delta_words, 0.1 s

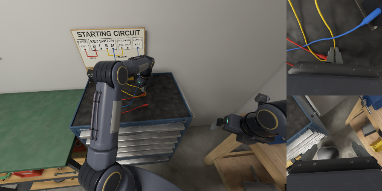R 332 411 208, 15 94 31, 91 0 -42, 110. L 2 546 603, -8 99 7, 64 0 77, 3. Base. Head 25 45. Camera 559, 0 71 71, 100 0 0

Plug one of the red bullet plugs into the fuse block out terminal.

R right 0 L down 1 tipaway 0 close 3 B500500500
